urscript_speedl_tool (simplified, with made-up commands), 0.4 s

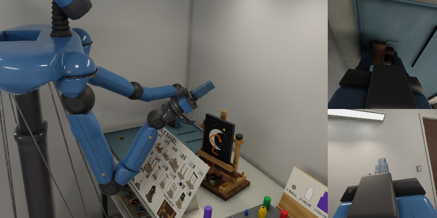R 174 393 1131, 81 -58 7, 8 0 -100, 0. L 98 923 1912, 0 100 0, 40 0 -92, 55. Base. Camera 943, 1 40 92, 100 -3 0

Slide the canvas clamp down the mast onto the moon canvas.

right: speedl(in_tool([0.000, 0.000, 0.000, 0.00, 0.00, 0.00]), a=5)
right: rq_move(254)
left: speedl(in_tool([0.001, 0.000, -0.015, 0.00, 0.00, 0.00]), a=5)
left: rq_move(134)
set_base([0.000, 0.000, 0.000])
